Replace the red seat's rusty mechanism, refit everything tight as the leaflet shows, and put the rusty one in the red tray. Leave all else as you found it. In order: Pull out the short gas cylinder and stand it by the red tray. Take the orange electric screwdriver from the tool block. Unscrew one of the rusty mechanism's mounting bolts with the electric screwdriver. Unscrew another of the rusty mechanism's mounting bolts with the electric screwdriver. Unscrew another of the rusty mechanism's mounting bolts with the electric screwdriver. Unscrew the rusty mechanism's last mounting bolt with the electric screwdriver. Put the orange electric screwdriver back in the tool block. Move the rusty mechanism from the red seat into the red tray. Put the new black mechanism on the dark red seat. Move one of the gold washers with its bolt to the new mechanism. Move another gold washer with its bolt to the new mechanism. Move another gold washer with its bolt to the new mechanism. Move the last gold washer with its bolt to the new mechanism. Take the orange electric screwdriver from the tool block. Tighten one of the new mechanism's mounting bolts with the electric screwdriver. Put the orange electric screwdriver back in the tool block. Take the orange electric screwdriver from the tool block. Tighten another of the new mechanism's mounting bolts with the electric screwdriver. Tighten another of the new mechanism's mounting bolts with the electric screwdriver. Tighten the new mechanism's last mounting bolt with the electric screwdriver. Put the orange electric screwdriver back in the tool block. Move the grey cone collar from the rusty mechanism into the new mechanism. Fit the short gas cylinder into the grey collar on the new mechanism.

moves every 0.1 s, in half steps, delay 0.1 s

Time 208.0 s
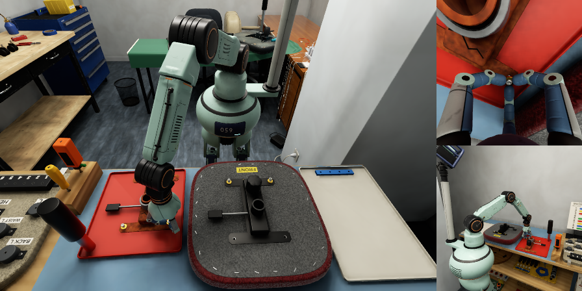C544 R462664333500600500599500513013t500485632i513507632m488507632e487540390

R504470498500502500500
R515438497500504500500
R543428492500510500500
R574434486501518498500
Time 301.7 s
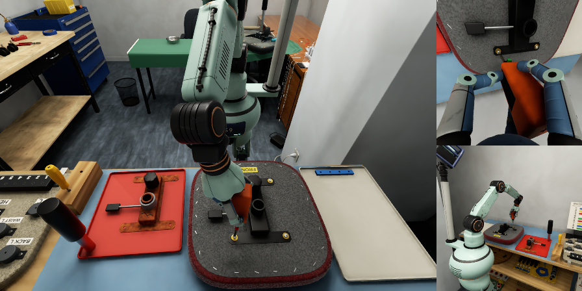C544 R512612315530595490583469453036t500481643i532504645m483521644e507518400

hold
hold
Rt499514493i459492479m525481485
hold
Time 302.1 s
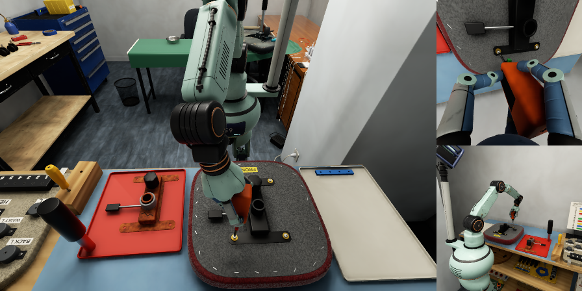C544 R512612315530595490583469453036t500481643i532504645m483521644e507518400

R500510500
R500512500
hold
hold
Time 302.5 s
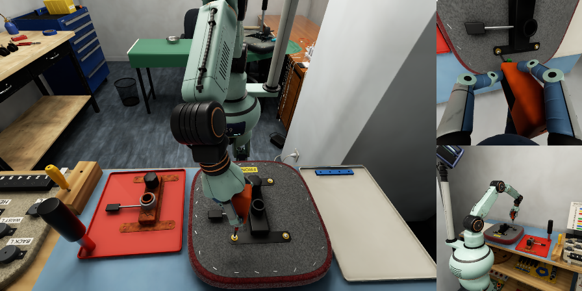C544 R512612315530595490583469453036t500481643i532505645m483520644e507518400

hold
R500512500
hold
hold
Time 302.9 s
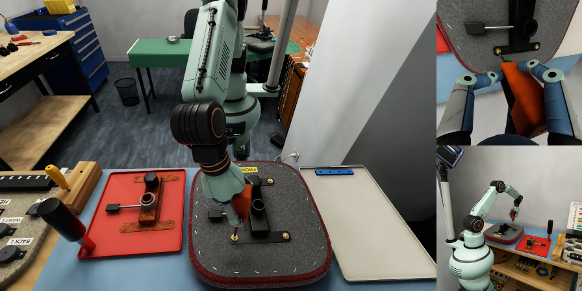C544 R512612315530595490583469453036t500481643i532505645m483520644e507518400

hold
R500512500
hold
R500512500
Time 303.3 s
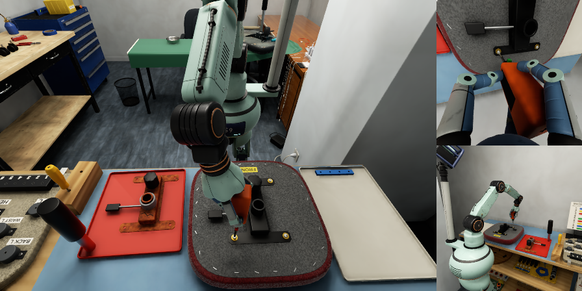C544 R512613315530595490583469453036t500481643i532505645m483520644e507518400

Rt499513494i459493479
R501512498
hold
R500514500
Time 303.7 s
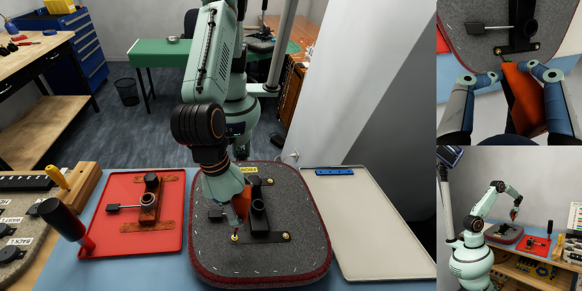C544 R512613315530595490583469453036t500481643i532505645m483520644e507518400

hold
hold
hold
hold
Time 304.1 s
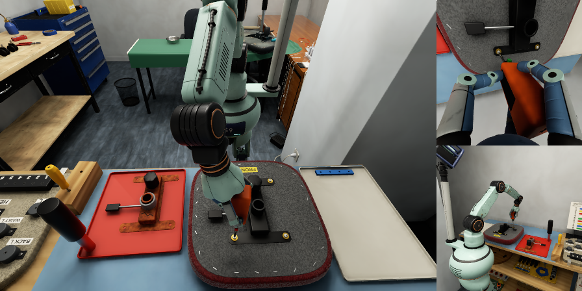C544 R512613315530595490583469453036t500481643i532505645m483520644e506518400

R500514500
hold
hold
hold
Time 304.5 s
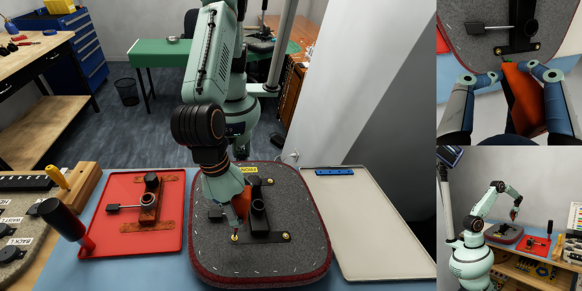C544 R512613315530595490583468453036t500481643i532505645m483520644e506518399

R500514500
Rt499513494i458493478m526481484
R500514500
hold
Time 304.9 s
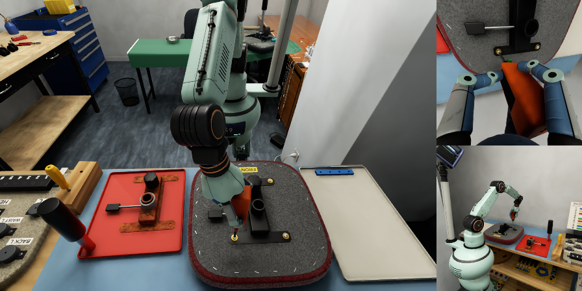C544 R512613315530595490583468453036t500481643i532505645m483520644e506518399

hold
R501514498
hold
hold
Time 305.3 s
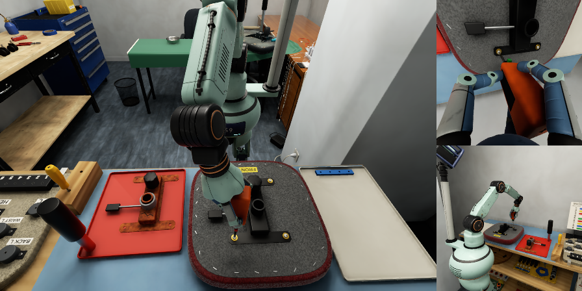C544 R512614315530595490583468453036t500481643i531505645m482520644e506519399

hold
hold
hold
hold
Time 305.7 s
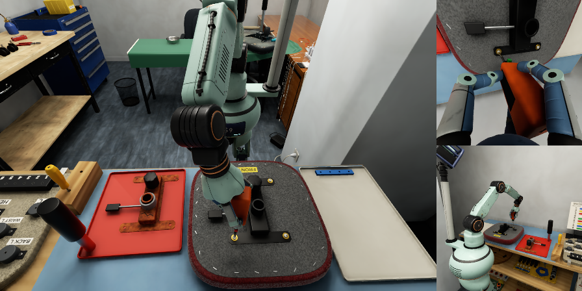C544 R512614315530595490583469453036t500481643i531505645m482520644e506519399

hold
hold
hold
hold
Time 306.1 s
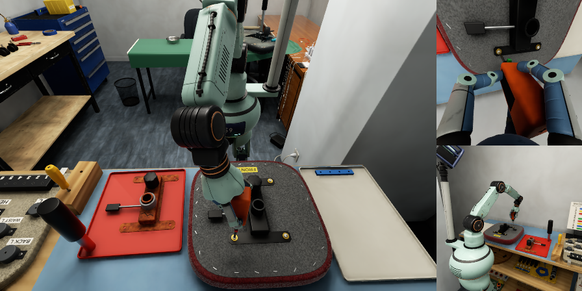C544 R512614315530595490583469453036t500481643i531505645m482520644e506519399

hold
hold
hold
Rt499512495m526479484
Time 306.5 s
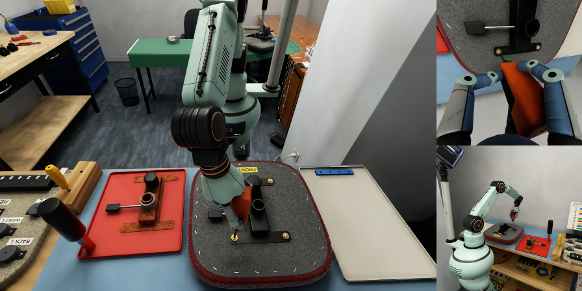C544 R512614315530595490583469454036t500481643i532504645m483521644e506519399

Rt499511495i457496478m524477484
hold
Ri455499479m520473483
R500510503
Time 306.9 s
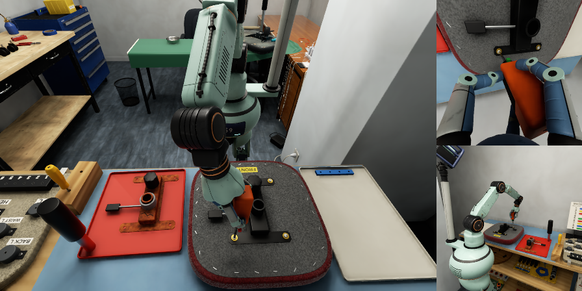C544 R512614315530595491584469455037t500482643i534501644m488525644e506519399

R500512503501504498500i454501479m520471483
hold
Rm519470482
Ri453502478m519469482
hold
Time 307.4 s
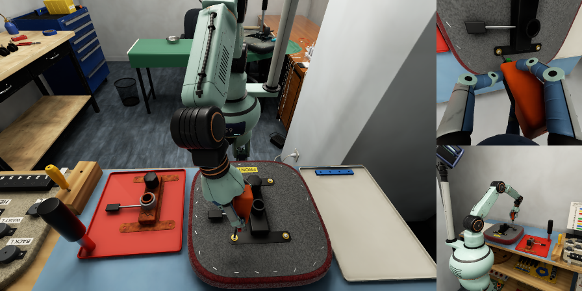C544 R512614315530595490584469455036t500482643i534501644m487524644e506519399

hold
R502506501503498500500i453504478m519468481
R500500500503492500500
R500496500501488498500
R498494499501484498500
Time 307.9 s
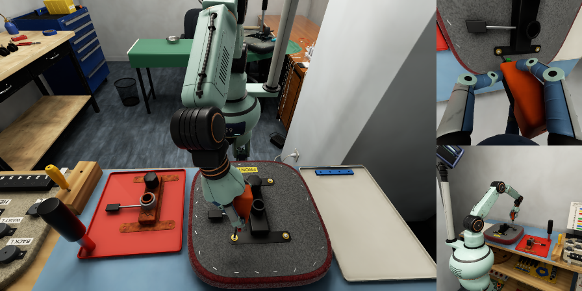C544 R512614315531595492586469459036t500481643i533501644m486522644e506520398

R498494499503482500500
R500494497503480500500
R500492497501480498500t500514493i454503478m522474481
R498492499501480498500
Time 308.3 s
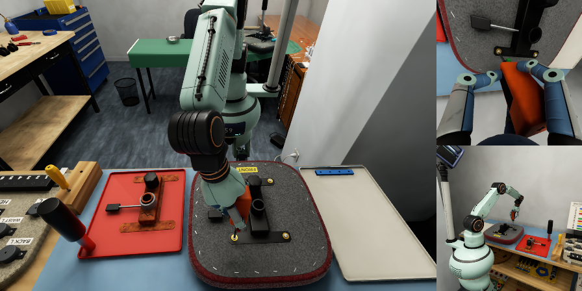C544 R512614315531595497591469473036t500479644i531504645m481518645e506522396

R500490500503478500500i456500478m526477481
R500488500503478500500i458498478m529479480
R500490500503486500500i459497478m530481481
R499490502i460495478m530484482
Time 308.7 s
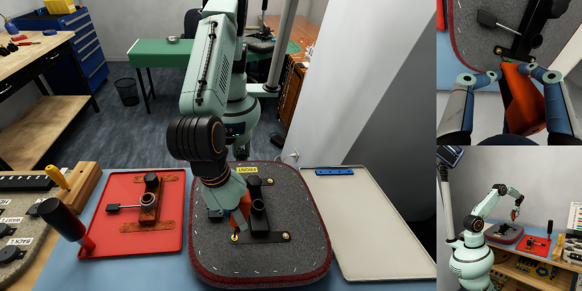C544 R512613314531595502595469490035t500479644i527508646m476513646e506526394

Ri461494478m531486482
hold
R499490504501500498500i462493478m533486481
R500492503501488498500i462492478m534487481
R499494502503478500500t499514493i462491478m533489482
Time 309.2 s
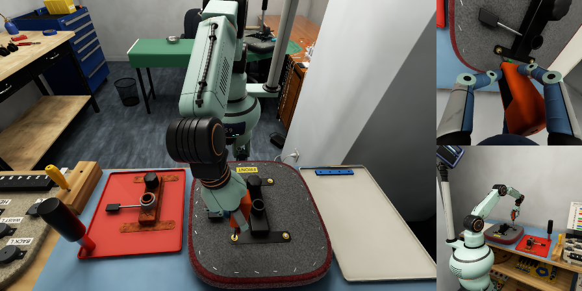C544 R512613314531595503595469492035t500479644i527508646m476514646e506526394

R500504500504484501500
R501502498503494500500t499514494i464489479m534491482
Rt499514493m535491481
Rt499513494i464488479m536491481
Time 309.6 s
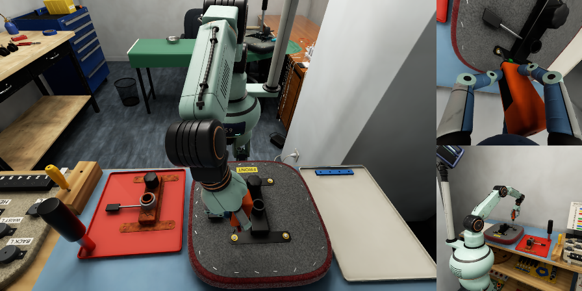C544 R512612314531595508595469502035t500479644i527509645m476514646e506529392

R499494502t499513494i464488479
R492472504500502500500t499513494m536489479
R478452510500508500500t499513494i463489479m537487478
R446462528499520502500t499513494
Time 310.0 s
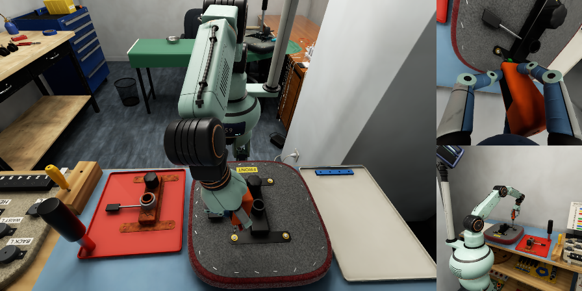C544 R512610314531595508595469502036t500479644i529506645m479517646e506528392

R416486542499530502500t498513494m534486479
R401496547499534502500t499513494m532485480
R401496547499536502500t499513494
R402498549499536502500t499513494m531484480
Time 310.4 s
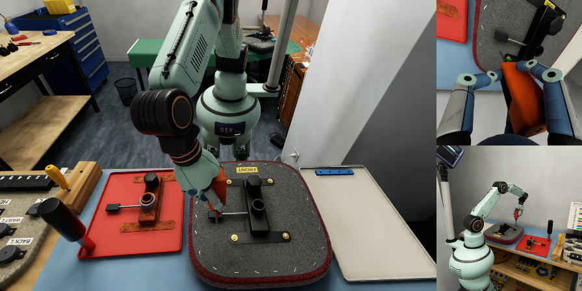C544 R496606322531595500594470483036t500480644i531503645m482520645e499519401

R401498550499536502500t499513494i460494480
R402498549499536502500t499513494
R401498547499536502500t499513494
R403498547500536503500t499512494
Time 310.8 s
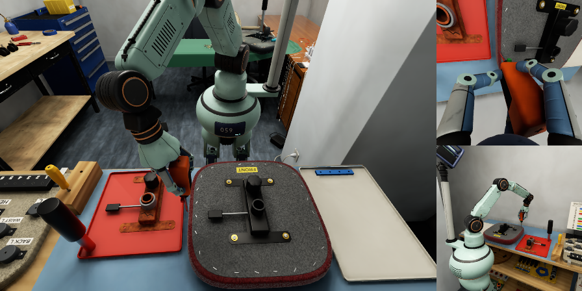C544 R474606332529595490586470459036t500480644i531503645m482520645e491512410

R402498549500536503500t499512494
R402496549499536504500t499512494
R402498549499536502500t499512494
R403498547499536502500t499512494
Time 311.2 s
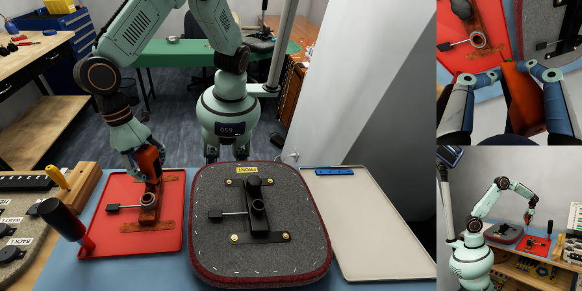C544 R453606342524596482572470437036t500480644i531503645m482520645e485509417

R403500547500536503500t499512494m530483480
R403498547500536503500t499512494i460495480
R403498547499536502500t499512494
R403498547497536503500t499512494
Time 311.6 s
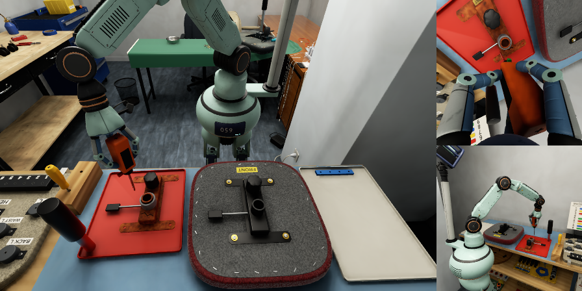C544 R431606352517596476552470420036t500479644i531503645m482519645e477509422

R403498547497536503500t499512494
R403498547499536502500t499512494
R403498547500538503500t498512494
R401498547499538504500t498513494
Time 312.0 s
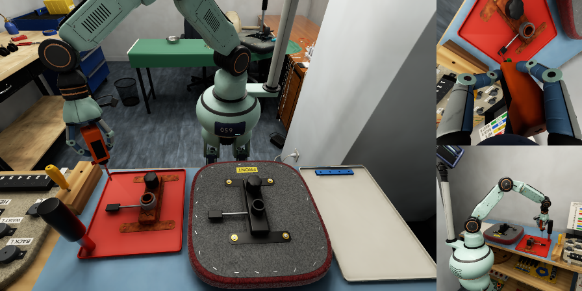C544 R410606363509595471529470409036t500479644i531503645m482519645e469511427

R403498547497536503500t498513494
R409498544499534502500t498512494
R418498539499530502500t498512494
R433498530497526503500t498512494
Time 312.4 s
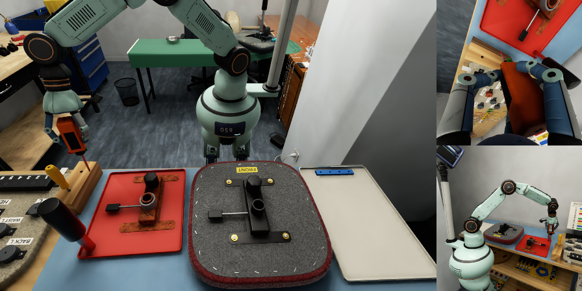C544 R389606373499595469504469405036t500479644i531503645m482519645e461515431

R451498524499520502500t498512494
R463498519500514503500t498512494
R474498512500510503500t498512494i460496480
R488498505t498512494
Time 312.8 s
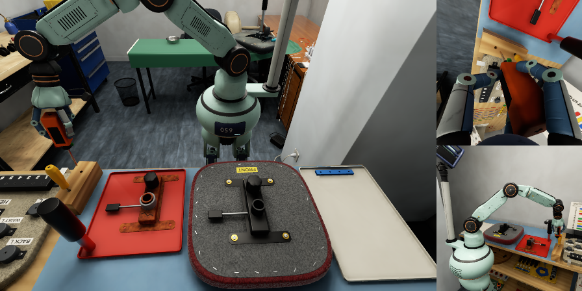C544 R377606378494595469489469406036t500479644i531503645m482519645e455519433

Rt498512494
Rt498512494
Rt498512494
R500500500498502499500t498512494
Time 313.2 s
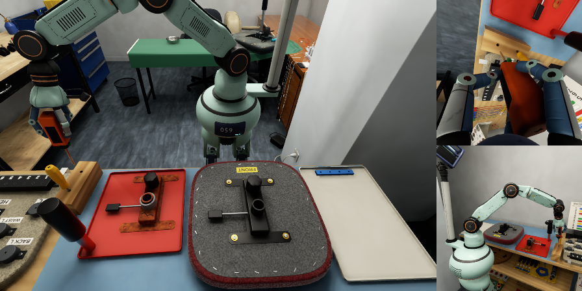C544 R375606379492595469487469406036t500479644i531503645m482519645e455519433

R500506503500510497500t498512494
R500516503499518494500t498512494
R500520503501522493500t498512494i460496481
R500520503501520493500t498512494
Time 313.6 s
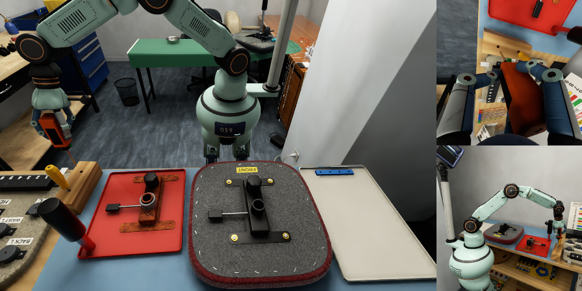C544 R375608379492595470478469408036t500479644i531503645m482519645e454520433

R499520502499514494500t498512494
R500520500500510497500t498512494
R502522501t498512494
R502526501t498512494
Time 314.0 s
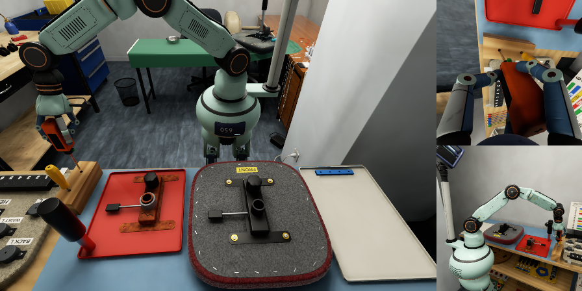C544 R375613380492595471467470410036t500479644i531503645m482519645e453522432

R502534501t498512494
R500542500t498512494
R500548500t498512494
R502548501t498512494m530484480
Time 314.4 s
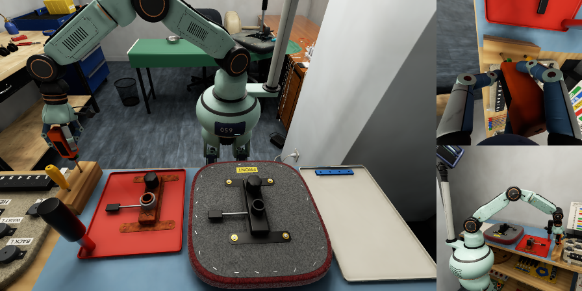C544 R375622380492595471467470410036t500479644i531503645m482519645e451524431

R502542501t498512494i460497481
R502532501t498512494m529485481
R502520501t498512494m528486482
R503506500t498512494
